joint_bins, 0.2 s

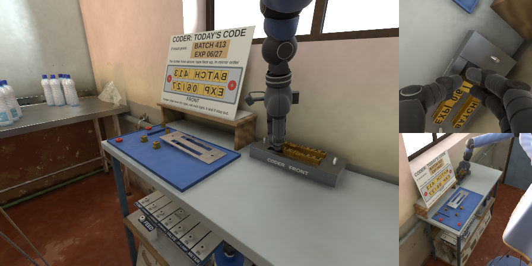R joints 104 48 -113 102 -66 -4 108, 835 -323 76, 24 3 -97, 79 57 22, 7, tips 0 -16 176, 15 10 176, -15 17 178. Torso joints 638. Base. Camera 313 -606 320, 58 73 -36, 78 -63 -2

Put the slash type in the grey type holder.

128 128 128 128 128 128 127 0 128 128 128 128 128 128 128 128 128 128 128 128 128
